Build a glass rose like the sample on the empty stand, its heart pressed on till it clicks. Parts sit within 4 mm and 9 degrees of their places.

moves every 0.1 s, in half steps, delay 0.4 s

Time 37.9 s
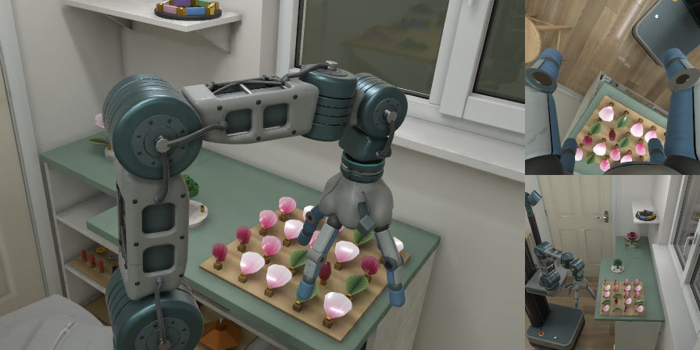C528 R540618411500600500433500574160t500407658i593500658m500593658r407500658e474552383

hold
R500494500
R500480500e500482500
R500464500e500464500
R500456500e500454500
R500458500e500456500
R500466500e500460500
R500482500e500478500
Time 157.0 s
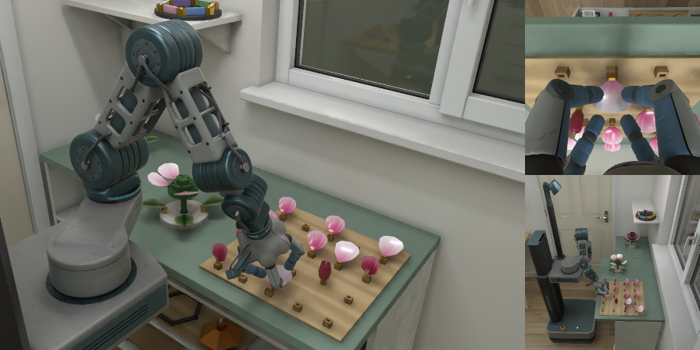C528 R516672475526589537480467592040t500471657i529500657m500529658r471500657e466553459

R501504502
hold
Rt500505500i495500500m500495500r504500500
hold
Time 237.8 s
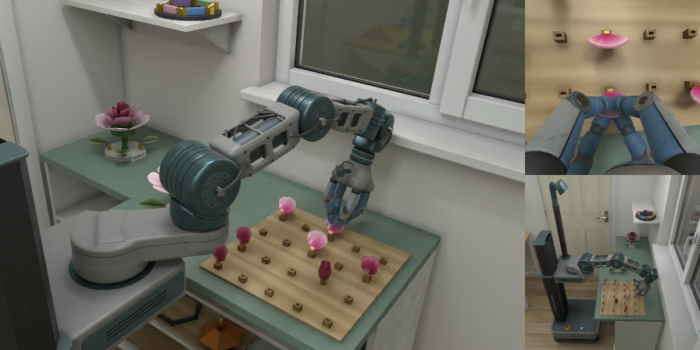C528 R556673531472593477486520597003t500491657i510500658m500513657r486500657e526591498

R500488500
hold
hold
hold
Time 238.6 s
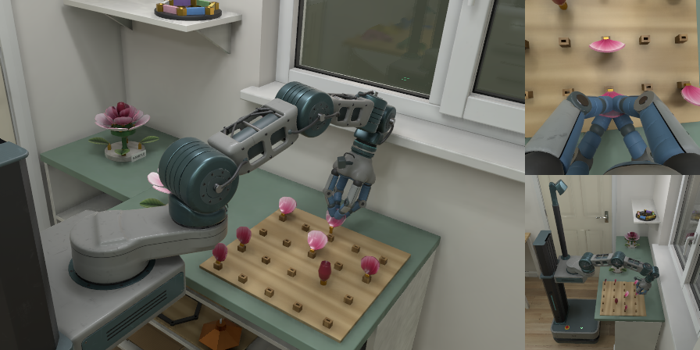C528 R556668531471593476485520597003t500491657i510500658m500513657r486500657e526588499

R467426502i468500476m500470480r530499480
R449430507
R423444516498500501500
R401458524
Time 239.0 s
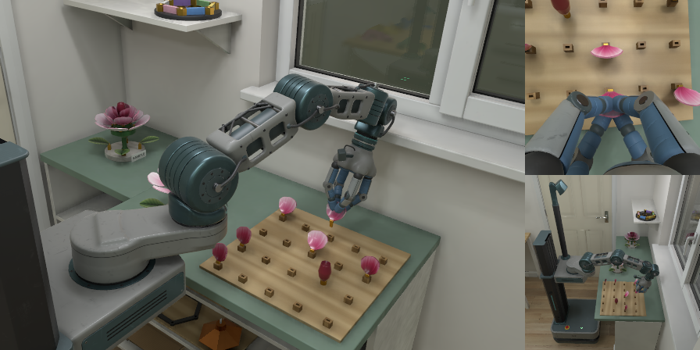C528 R555659530471593476486520597003t500491657i510500658m500513657r486500657e524581498

R389464528
R385466528500502503500
R385466528498502504500
R384468531
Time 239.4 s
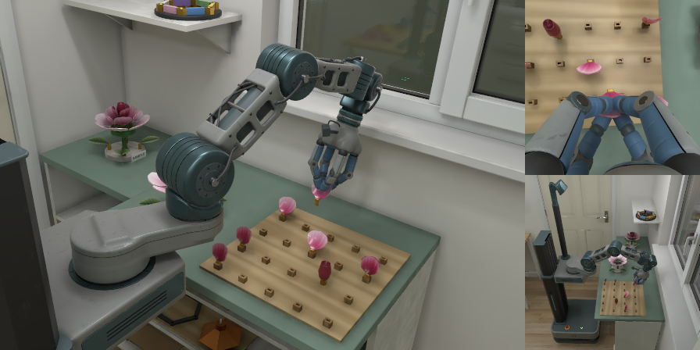C528 R543648533471593476486520597003t500491657i510500658m500513657r486500657e516569499

R383468532
R383470532i468499475r530499480
R384474534498500504500
R384480537
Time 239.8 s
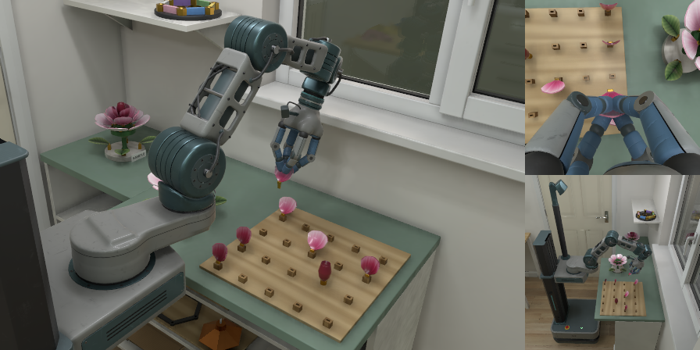C528 R516639540470592476486521597003t500491657i510500658m500513657r486500657e496555502

R384486541500502503500i469500477r530499480
R385492543500502503500
R394498541
R408506539
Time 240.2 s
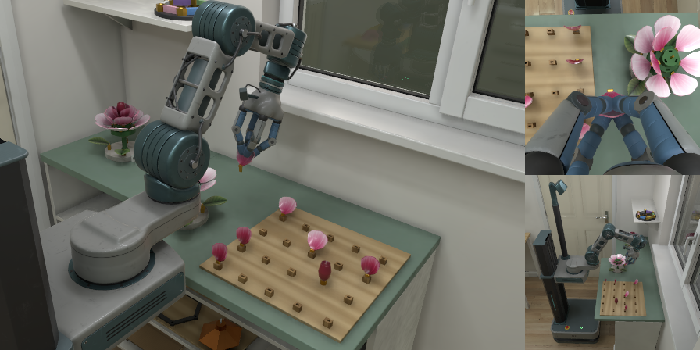C528 R491633548469592475486521597003t500491657i510500658m500513657r486500657e481551507

R432526529500500503500
R457546519
R480556510i468500476m500471480r530499480
R494552502r529499480
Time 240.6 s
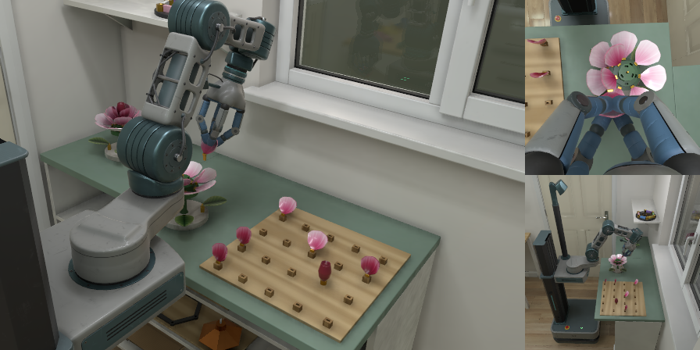C528 R469632557469592475486522597003t500491657i510500658m500513657r486500657e470551514

R500538500r529499480
R502526499m501471481r529499480
Rr529499481
Rr529499481
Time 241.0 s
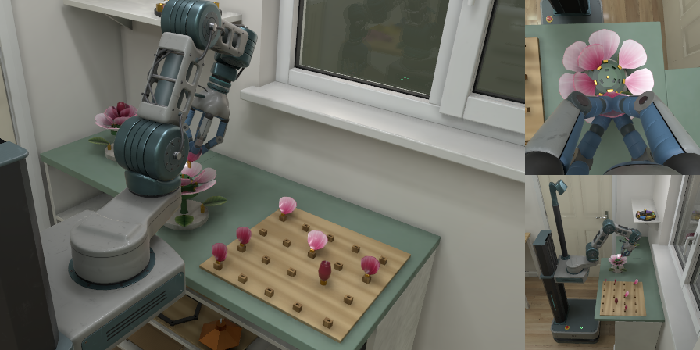C528 R463643560468591475486522597003t500491657i510500658m500513657r486500657e468552517

Rr529499481
R500500500m501471481r529498481
Rm501471481r529498481
Rm501471481r529498481
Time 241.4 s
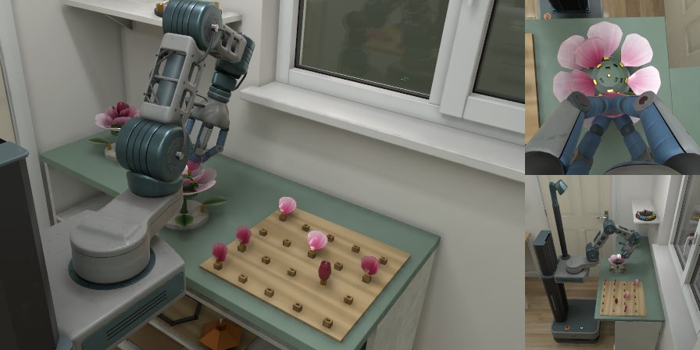C528 R463647559468591475486522597003t500491657i510500658m500513657r486500657e468552517

R500500500i468499475m501471481r529498481
R500506500498502501500t500522485i468499475m501471481r529498481
R500512500i468499475r529498481
R501510502i468499475m501472481r529498481
R500508500i468499475m501472481r529498481
R500506500i468499475m501472481r529498481
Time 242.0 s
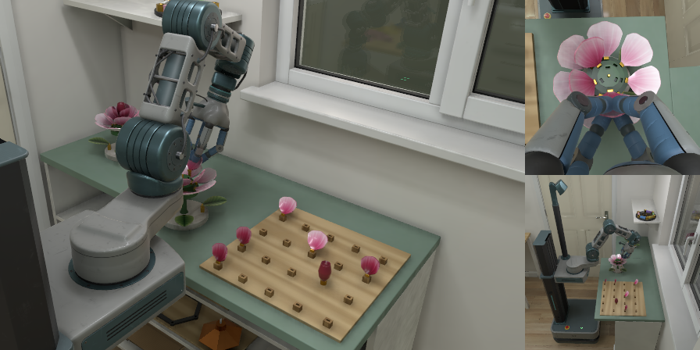C528 R463647559467591475487522597003t500491657i510500657m500513657r486500657e468552518

R500506500i467499475m501472481r529498481
Ri467499475m501472481r529498481
Rm501472481r529498481
R500500500i467499474r529498481
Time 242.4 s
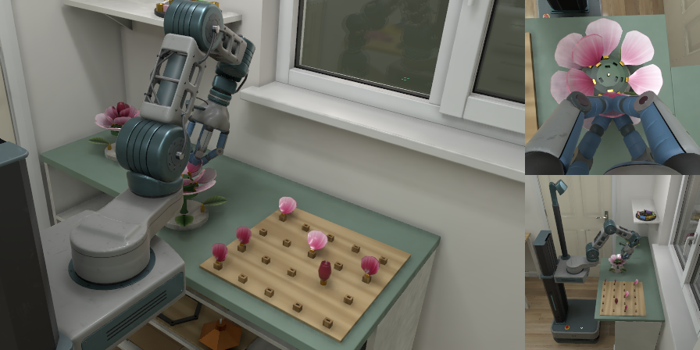C528 R463649560467591475487522597003t500491657i510500657m500513657r486500657e468553519

Ri467499474r529498481
Ri467499474r529498481
R500504500i467499474r529498481
R500508500500498500500i467499474r529498481
R500510500i467499474m501472482r528498482
R500508500i467499474m501472482r528498482
R500506500i467499474m501472482r528498482
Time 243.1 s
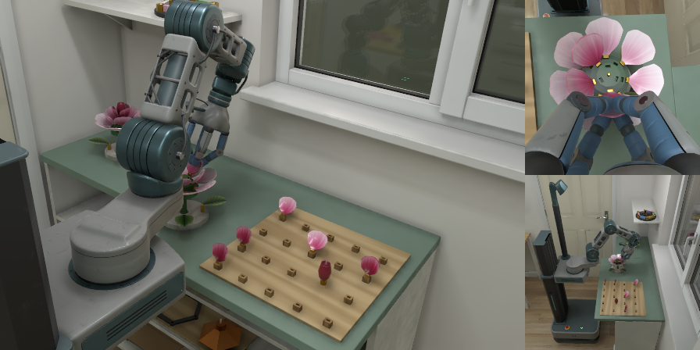C528 R463650560467591475487522597003t500491657i510500657m500513657r486500657e468553519

R500504500500500497500i467499474m501472482r528498482
Ri467499474m501472482r528498482
R500500500500500500500i467499474m501472482r528498482
Ri467499474m501472482r528498482
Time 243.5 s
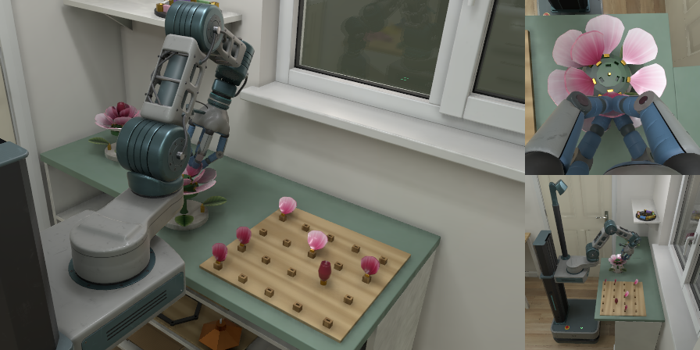C528 R463652559467591474486522596003t500491657i510500657m500513657r486500657e469554520

Ri467499474m501472482r528498482
Rt500517489i474499481m501479487r522498487
Rt500506497i490500495m500492497r508499497
Rt500499500i501500500m500501500r499500500
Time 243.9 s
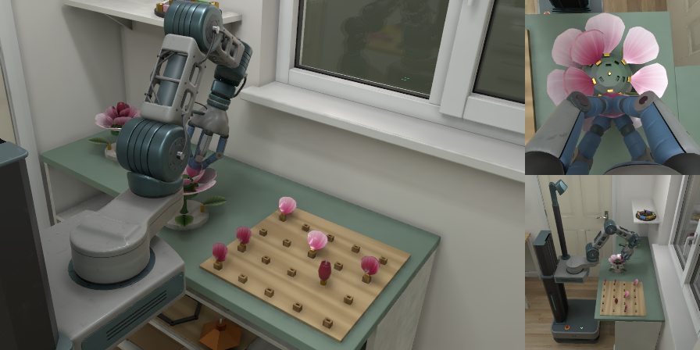C528 R463652560468591474486522596003t500491657i510500657m500513657r486500657e468554520

Rt500497500i503500500m500503500r497500500
Rt500495499i505500499m500505499r495500499
Rt500487499i511500499m500511499r489500499
Rt500486499i512500499m500511499r489500499
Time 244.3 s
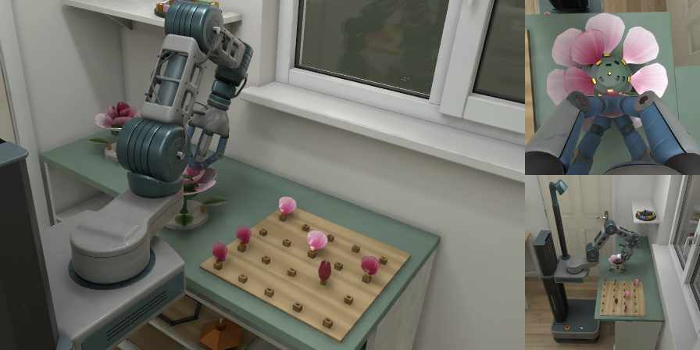C528 R463652560468591474486522596005t500490658i511500658m500514658r485500658e468554520

Rt500492500i508500500m500505500r495500500
Rt500499501i502500501m500499501r502500501
R502492503505500497500t500502501
R507482510510500493500i499500500r503500500
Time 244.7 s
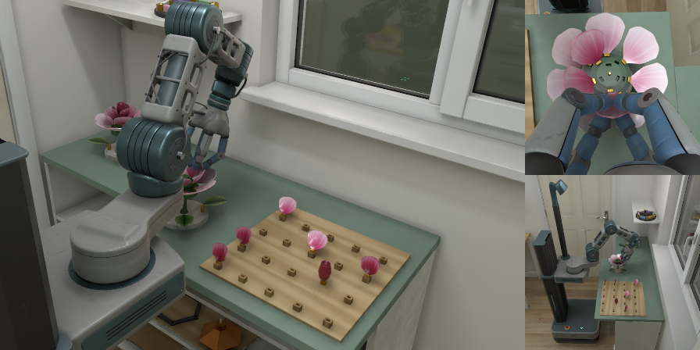C528 R463652560468591474486522596022t500481657i518500657m500522657r478500657e468554520

R510466515518500487500m500499500
R514452520523500484500
R510438515516500488500
R507436510r499500500
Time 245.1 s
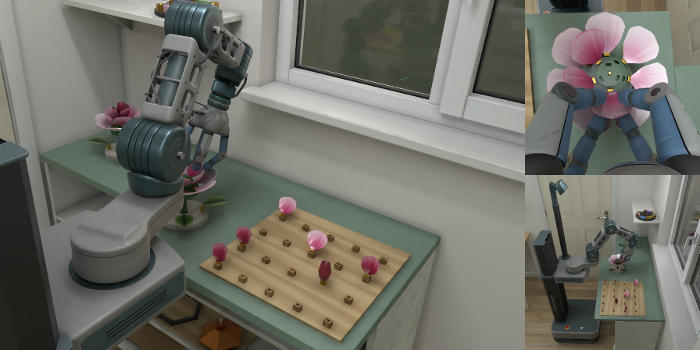C528 R463651560469592476487520597028t500477657i523500658m500523658r477500658e467552518

R503450505
R503468500
R502484499
hold
